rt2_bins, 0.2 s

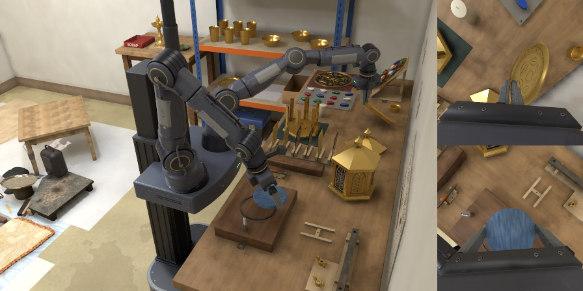R 403 -183 129, 25 24 -94, 70 -72 0, 108. L 580 566 132, 3 3 -100, 78 62 4, 5. Base. Camera 726 -1137 971, -39 74 -54, 90 43 -6

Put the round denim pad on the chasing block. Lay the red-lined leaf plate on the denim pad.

0 98 126 130 129 128 165 28 122 111 155 129 127 128 255 128 128 128
